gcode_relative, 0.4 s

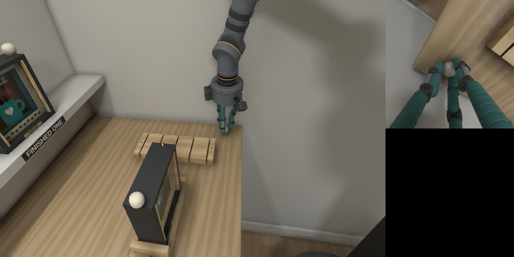R 385 -438 19, -1 -6 -100, 44 89 -6, 25. Base. Camera 510 190 547, -1 -77 -64, -100 6 -5

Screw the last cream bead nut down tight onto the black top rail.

G91 G1 X1.5 Y3.9 Z58.8 A-0.1 B-0.1 C9.3 S15.7
